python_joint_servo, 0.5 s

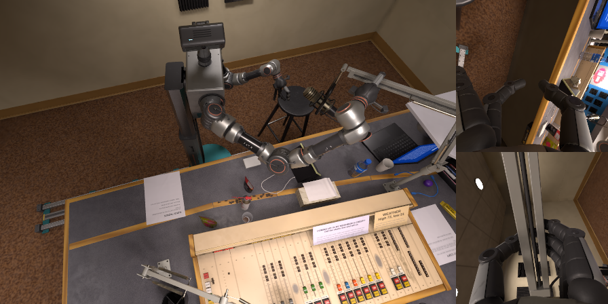R joints 75 41 -22 73 -84 57 -29, 728 -290 1597, 73 69 0, 0 0 -100, 18, tips 0 -20 144, 23 17 146, 0 16 146, -23 15 146. L joints 13 7 -16 118 39 -86 152, 576 105 1029, 40 -62 -67, 35 -57 74, 21, tips 0 20 145, 23 -103 129, 0 -18 146, -23 -103 129. Torso joints 864. Base. Camera 91 -884 2248, 4 44 -90, 100 -8 0
right.servo_j([1.315, 0.711, -0.392, 1.266, -1.471, 0.995, -0.500])
right.gripper.move(0.018)
right.move_thumb(0.000, -0.020, 0.144)
right.move_index(0.023, 0.017, 0.146)
right.move_middle(0.000, 0.016, 0.146)
right.move_ring(-0.023, 0.015, 0.146)
left.servo_j([0.230, 0.131, -0.272, 2.057, 0.678, -1.507, 2.659])
left.gripper.move(0.021)
left.move_thumb(0.000, 0.020, 0.145)
left.move_index(0.023, -0.103, 0.129)
left.move_middle(0.000, -0.018, 0.146)
left.move_ring(-0.023, -0.103, 0.129)
torso.move(0.864)
base.move(0.000, 0.000, 0.000)

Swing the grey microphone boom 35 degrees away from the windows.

right.servo_j([1.295, 0.747, -0.342, 1.235, -1.365, 1.079, -0.591])
right.move_thumb(0.000, -0.019, 0.144)
right.move_index(0.023, 0.016, 0.146)
right.move_middle(0.000, 0.015, 0.146)
left.servo_j([0.231, 0.130, -0.274, 2.057, 0.676, -1.507, 2.660])
left.move_index(0.023, -0.102, 0.130)
left.move_middle(0.000, -0.019, 0.146)
left.move_ring(-0.023, -0.102, 0.129)
